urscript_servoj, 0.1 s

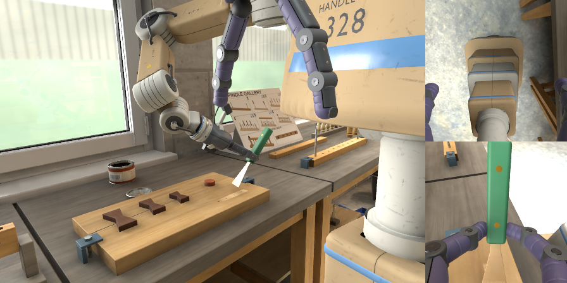R joints 84 63 -134 120 -77 24 56, 6 -388 129, -83 12 -54, 14 99 0, 15, tips 0 -16 145, 0 16 146. L joints 121 -14 -90 90 -82 29 -75, 283 -27 316, 0 0 -100, 0 -100 0, 126, tips 0 75 146, 0 -74 147. Torso joints 532. Base. Camera 480 197 338, -51 -83 -22, -85 53 -4
servoj([1.4742, 1.0976, -2.3320, 2.0910, -1.3426, 0.4134, 0.9781]) # right
rq_move(224) # right
set_thumb([0.000, -0.016, 0.145]) # right
set_index([0.000, 0.016, 0.146]) # right
servoj([2.1062, -0.2374, -1.5719, 1.5697, -1.4362, 0.5042, -1.3004]) # left
rq_move(0) # left
set_thumb([0.000, 0.075, 0.146]) # left
set_index([0.000, -0.074, 0.147]) # left
set_torso([0.532])
set_base([0.000, 0.000, 0.0000])

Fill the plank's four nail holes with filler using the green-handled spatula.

rq_move(254) # right
set_thumb([0.000, 0.007, 0.134]) # right
set_index([0.000, -0.018, 0.126]) # right
